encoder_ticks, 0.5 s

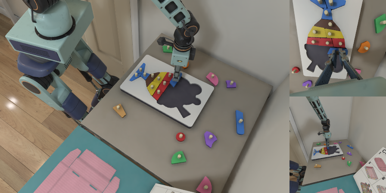R joints 16 48 29 106 -38 35 30, 502 56 809, -1 0 -100, -11 99 0, 10. Torso joints 369. Base. Camera 563 -558 1634, -16 49 -86, 95 31 0
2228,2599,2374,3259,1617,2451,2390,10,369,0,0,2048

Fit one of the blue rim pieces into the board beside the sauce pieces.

2225,2604,2368,3259,1614,2443,2394,0,369,0,0,2048
